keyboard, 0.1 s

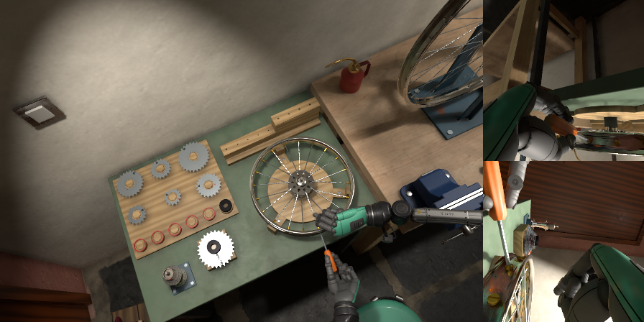R 102 1034 265, -76 42 50, -64 -31 -71, 0, tips 21 44 80, 18 46 124, 6 44 75, -10 40 66, -23 39 60. L 137 1125 154, -29 -16 94, -44 -85 -28, 11, tips 15 -33 124, 23 -59 125, 6 -58 125, -10 -43 56, -22 -41 51. Base. Camera 1181, -10 91 39, 99 11 0

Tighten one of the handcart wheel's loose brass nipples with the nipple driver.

L> k1 j3 x11
